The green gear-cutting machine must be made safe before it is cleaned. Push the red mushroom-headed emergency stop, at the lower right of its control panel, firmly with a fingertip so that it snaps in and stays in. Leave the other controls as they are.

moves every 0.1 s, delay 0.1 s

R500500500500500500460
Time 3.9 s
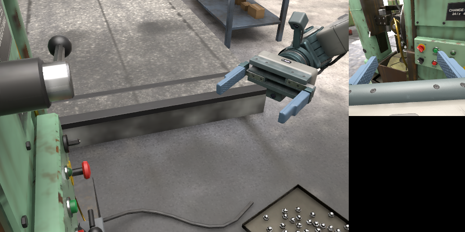C536 R531582370433507427426500568110e612527353

R495504501500501500460
R487510504500503499460
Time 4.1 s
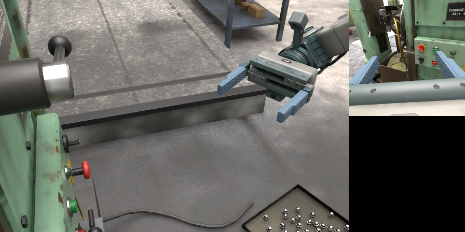C536 R531583370432507427427500568074e611527353

R476518507500505498460
R467526510501506498460
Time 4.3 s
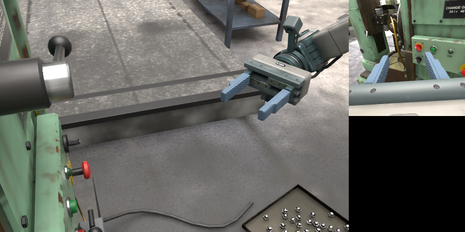C536 R526587371430508429429501571035e609528356

R461531512502508498465
R457533513502509497500
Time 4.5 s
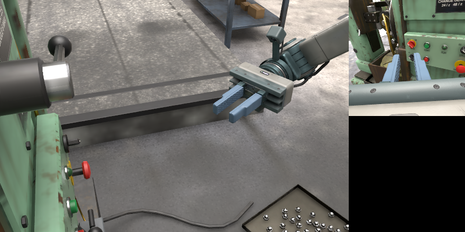C536 R520591373427510432432501573010e607529359

R456534513502509496500
R456534513502510496500
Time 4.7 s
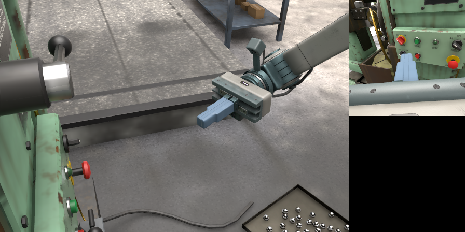C536 R508601376423513438438502578000e600532367

R457535513502510496500
R457535513502510496500
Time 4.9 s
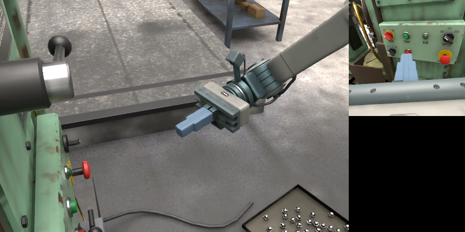C536 R501606378420515442442502581000e597534370

R456535513503511496500
R456534512503511496500
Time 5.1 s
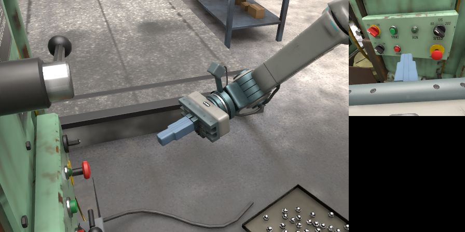C536 R492614381416519448448503585000e591538374

R456533510503510496500
R455533510503510495500
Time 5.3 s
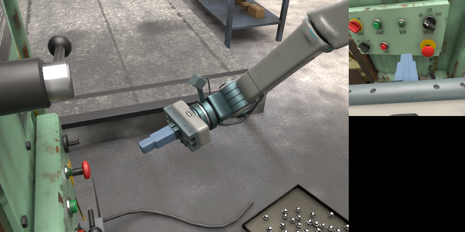C536 R482622383413522455455502589000e585542378

R458529508503510495500
R463524505503509497500
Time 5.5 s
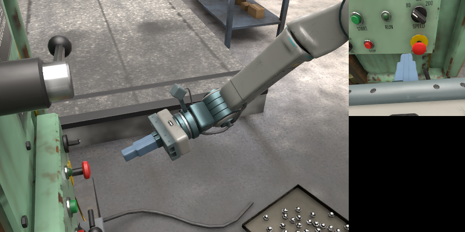C536 R472629385412527462461502592000e579546380

R471517503502507498500
R479511502502505498500e489510503
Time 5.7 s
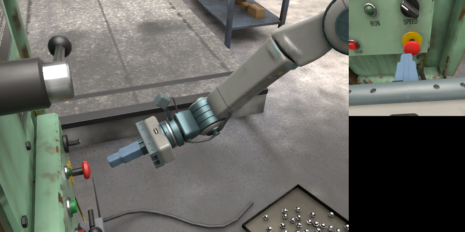C536 R465634386410529467466501594000e573550381

R488505501e495505502
R496502501
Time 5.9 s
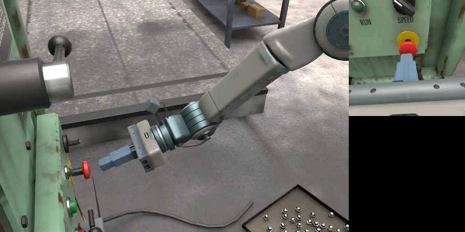C536 R461636386410531471469500595000e570553381

hold
hold
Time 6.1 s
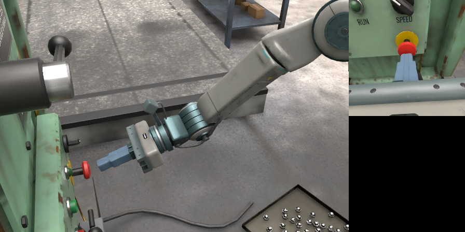C536 R461636386410531471469500595000e570553381

R500499500
R495501499
R491503497
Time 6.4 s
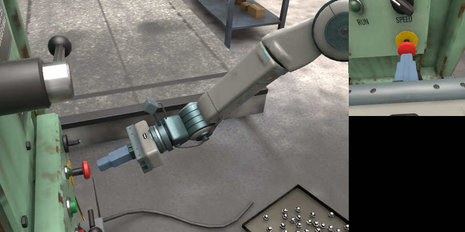C536 R460636386409531471469500595000e570553381

R489503496
R489502496
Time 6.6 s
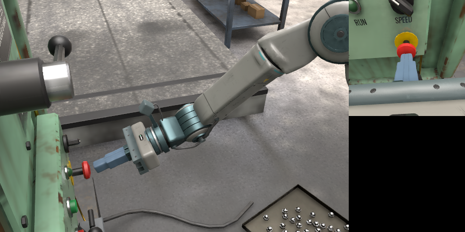C536 R457637385410531471469500595000e568554381

R492501498
R493501498
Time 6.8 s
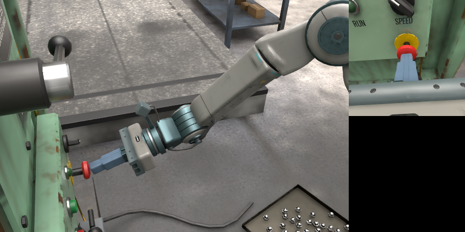C536 R457637385409531471469500595000e567555381

R492501498
R491501498
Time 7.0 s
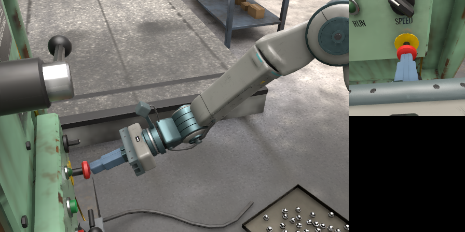C536 R457637385410531471469500595000e567555381

R490501498
R489501497
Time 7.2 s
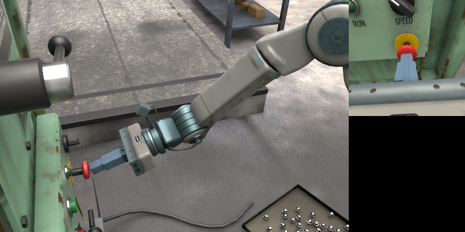C536 R456637385410531470469500595000e567555381

R491501497
R496500499
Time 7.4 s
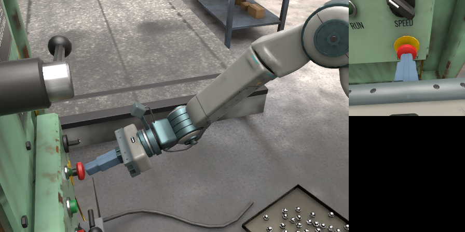C536 R454637384410531470469500595000e566556381

R496500499
R495500499
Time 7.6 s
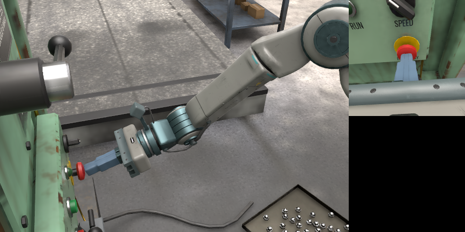C536 R454637384410531471469500595000e566556381

hold
hold
R506500502
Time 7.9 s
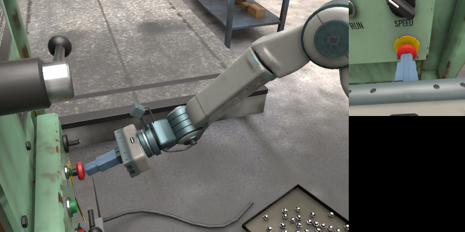C536 R454637384410531471469500595000e566556381

R518499506500500500540
R534498512500500500540
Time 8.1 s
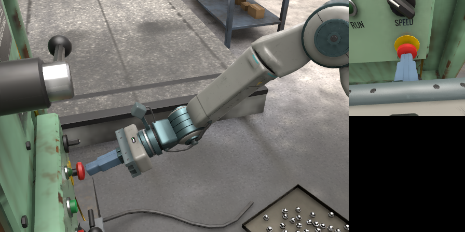C536 R456638385410531471469500595000e566555381

R544495515500500500540
R548493515500500500540
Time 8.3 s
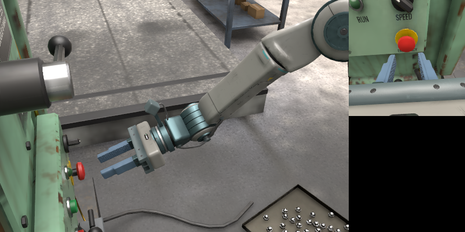C536 R467636389409531471469500595052e573551382

R549491515500500500540
R545489514500500500529
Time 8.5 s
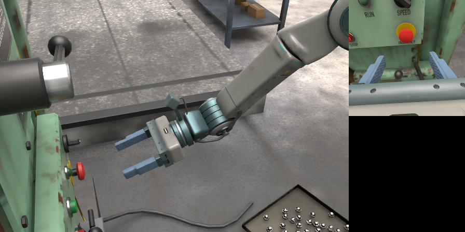C536 R474635391409531471470500595092e576549382

R538489512
R528491508
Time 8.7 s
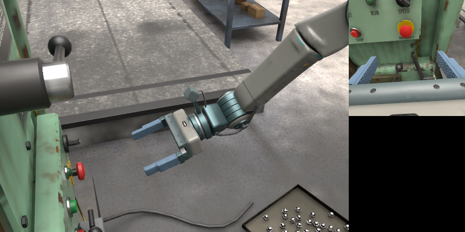C536 R486632395409531471470500595109e584544380

R519493506
R510496503
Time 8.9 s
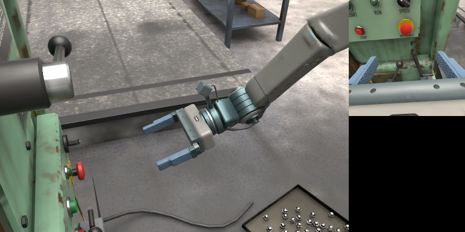C536 R489630396409531471470500595109e585543380

hold
R500500500
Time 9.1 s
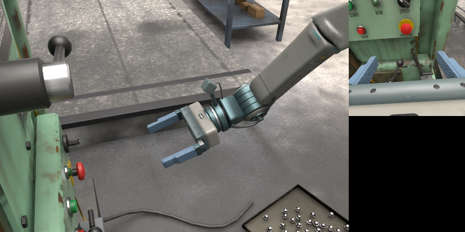C536 R491630396409531471470500595109e587542379

hold
hold
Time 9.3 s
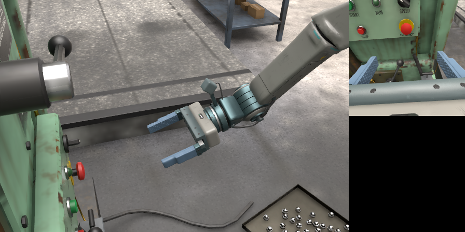C536 R491630396409531471469500595109e587542379

hold
hold
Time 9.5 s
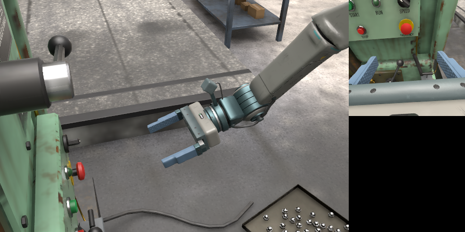C536 R491630396409531471469500595109e587542379

hold
hold
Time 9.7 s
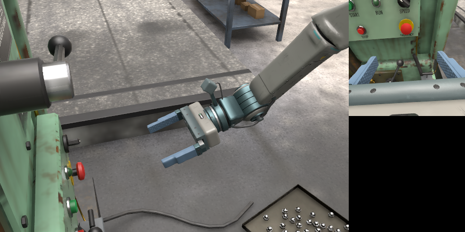C536 R491630396409531471469500595109e587542379

hold
hold
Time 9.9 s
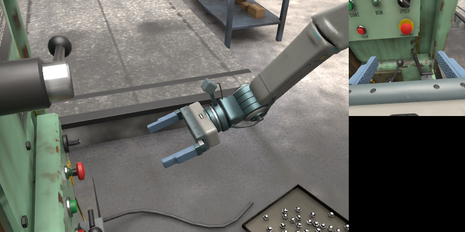C536 R491630396409531471469500595109e587542379

done
